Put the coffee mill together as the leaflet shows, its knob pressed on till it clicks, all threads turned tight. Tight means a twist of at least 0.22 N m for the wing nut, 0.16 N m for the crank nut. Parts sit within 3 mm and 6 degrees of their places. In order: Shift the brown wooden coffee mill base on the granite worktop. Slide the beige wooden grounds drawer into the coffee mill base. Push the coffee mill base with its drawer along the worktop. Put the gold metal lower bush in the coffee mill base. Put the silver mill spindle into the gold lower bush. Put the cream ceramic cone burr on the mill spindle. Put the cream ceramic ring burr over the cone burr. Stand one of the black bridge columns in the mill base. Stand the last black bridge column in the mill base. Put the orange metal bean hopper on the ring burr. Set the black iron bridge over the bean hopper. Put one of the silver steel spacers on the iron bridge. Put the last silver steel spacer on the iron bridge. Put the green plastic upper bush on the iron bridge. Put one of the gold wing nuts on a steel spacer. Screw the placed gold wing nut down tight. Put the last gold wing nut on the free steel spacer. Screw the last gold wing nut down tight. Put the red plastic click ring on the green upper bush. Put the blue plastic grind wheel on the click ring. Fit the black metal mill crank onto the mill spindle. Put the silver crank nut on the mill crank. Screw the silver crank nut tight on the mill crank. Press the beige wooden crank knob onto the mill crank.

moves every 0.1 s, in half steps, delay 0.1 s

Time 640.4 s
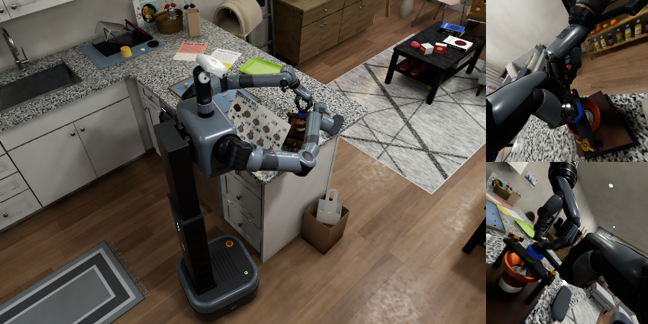C546 R589821651504582557505443582000t517536623i524548623m506556625r486543556e553785522 L571820660499600500407499536015t518469623i525439623m506436624r487460559e461782668

L507498498498606499500t500485496m500508497
L507498498496600499500t499493499i500501500m500503499
L508498496497590500500t499500500i500499500m500499500r500501501
L508498493498572499500t499500500m500498500
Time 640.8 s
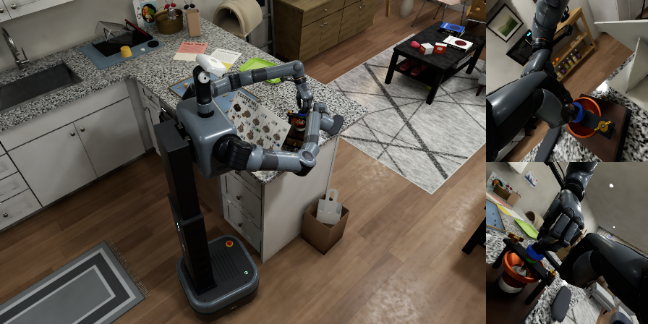C546 R589821651504582557505443582000t517536623i524548623m506556625r486543556e553784522 L571820661500600500457500590017t519471623i525439623m506437624r487459558e477776662

L505498494500514500500t499501499i500499500m500497500
L501498496502454501500i500499500
L497498500500422500500
L497496500498406499500t500496499e403530550
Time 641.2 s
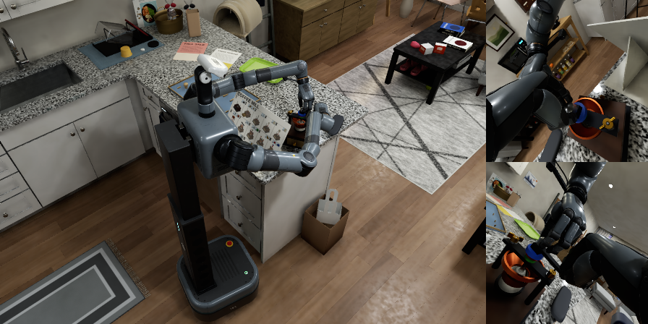C546 R589821651504582557505442582000t517536623i524548623m506556625r486543556e553785523 L572820660500600501453499588023t517475623i525437623m506434624r487460559e481774659

L500498497500396500500t501495499
L501502496500396500500e426530522
L503502497498396499500e449544503
L501500498500396497500t501495500i500501500
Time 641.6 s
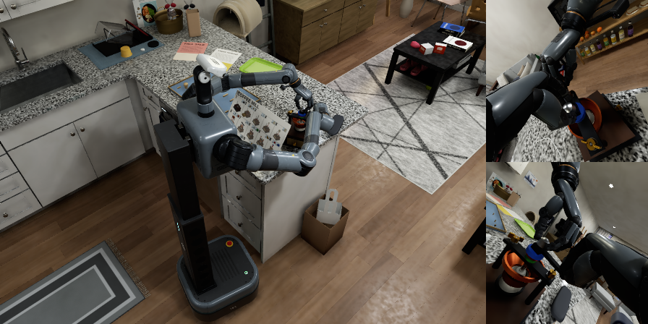C546 R589821651504582557505443582000t517536623i524548623m506556625r486543556e553784522 L571820660499600500405499531022t517473623i525437623m506434624r487460559e463781668

L503500500501396498500
L503500500500396500500
L503500500500392500500t499500500i500496501m500503500r500500508
L503502500502392501500t499497500i500499501m500502500
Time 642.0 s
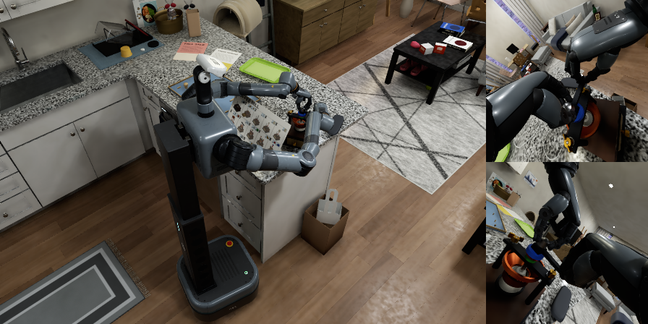C546 R589821651504582557505443582000t517536623i524548623m506556625r486543556e553785522 L571820659500600498411499455019t518471623i525437624m506434624r487460559e461788665

L502500501503402500500t500490497i500503499m500505498r500499504
L500500500504440501500t502483495i499508498m500508497r500500497
L500500500503490503500t503482494m500509496r500500497
L500500503502546501500t502486496m500509497r500500497
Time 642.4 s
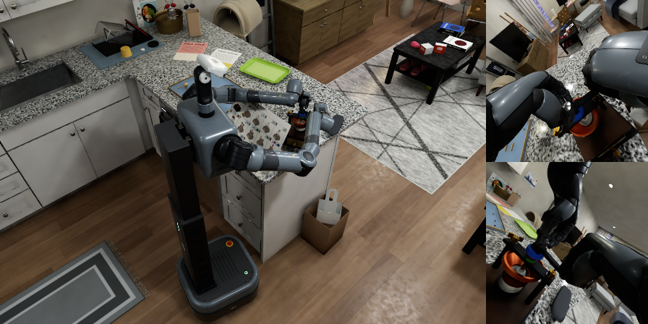C546 R589821651504582557505442582000t517536623i524548623m506556625r486543556e553784523 L572820659500600499448500414016t517469623i525437624m506434625r487460563e472792657

L500500503500588500500t502489497i500504499m500508497r500500497
L500498503500604500500t501488497e443476542
L502500501500608500500t501486496i500505499r500500497
L503500500498606499500t501484495i499507498m500508497r500499497
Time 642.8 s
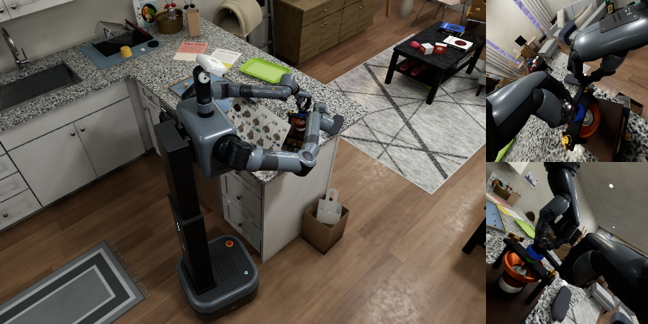C546 R589821651504582557505443582000t517536623i524548623m506556625r486543556e553785522 L571820660499600500407499463016t518469623i525437624m506436624r487460560e462789664

L503500500497604500500t501483495
L504498501498604499500m500508497
L506498499498604499500t500483494r500499499
L504498498497606500500
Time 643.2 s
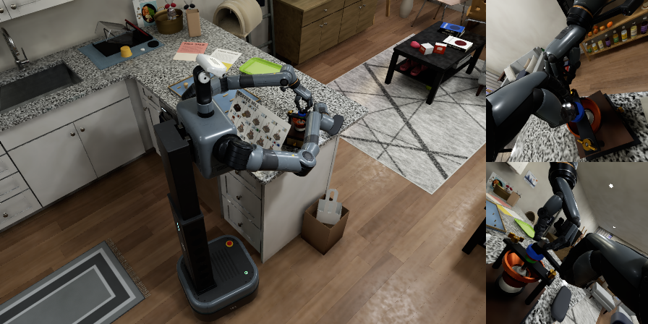C546 R589821651504582557505443582000t517536623i524548623m506556625r486543556e553784522 L571820660499600500408499540015t519469623i525438624m506437624r487459558e461782668

L505498497497606500500t500486496i500505499m500506498
L507498495498598499500t500495499i500502500m500502499
L508498493498588499500t500501500i500499500m500499500r500501501
L506498492499562502500i500499500m500498500
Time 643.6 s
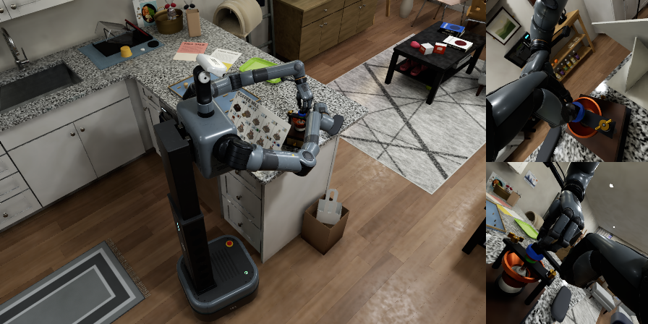C546 R589821651504582557505443582000t517536623i524548623m506556625r486543556e553784522 L571820661500600500460500591016t520470624i525438624m506437624r487458557e478776661

L505498494499500502500t498500500i500498500m500497500
Rt501508498i500499500m500489494 L503500497500446500500t498499499
Rt500510497i500498499m500488493 L500500500500418500500t497497499
Ri500497499 L500500500500404500500t498496499
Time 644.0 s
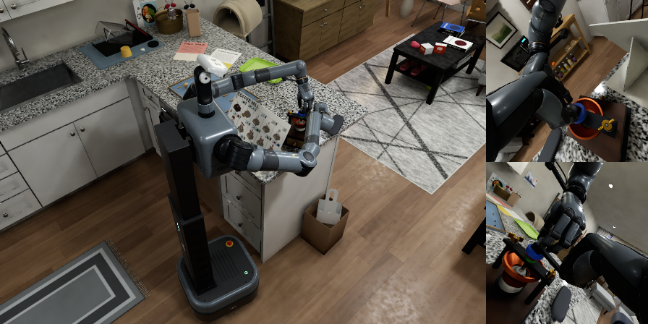C546 R589821651504582557505443582000t517536623i524549623m506556625r486543556e553784523 L572820660499600500450500587023t520475624i525436624m506434624r487459558e480775660

Rt501511497 L501500498500396500500e410522538
L501500496500398500500t500496499e430528520
L501500496500398500500e453542501
L501500498501396498500t501496499
